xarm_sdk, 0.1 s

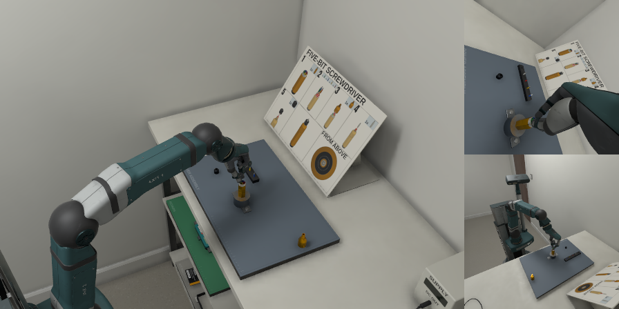R 583 67 120, 9 -20 -98, 92 39 0, 0, tips 15 39 124, 16 55 125, 6 44 71. Camera 4 -702 1068, 43 60 -67, 82 -57 1
arm.set_servo_cartesian([583.5, 66.8, 120.4, 179.9, 12.4, 112.8])
arm.set_gripper_position(0)
arm.move_thumb(15.0, 38.9, 124.2)
arm.move_index(16.2, 54.7, 125.3)
arm.move_middle(6.4, 43.7, 71.0)

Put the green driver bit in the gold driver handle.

arm.set_servo_cartesian([582.9, 66.1, 116.3, 179.8, 12.3, 112.8])
arm.move_thumb(15.3, 41.8, 123.1)
arm.move_index(16.5, 51.5, 124.3)
arm.move_middle(6.4, 43.7, 71.4)
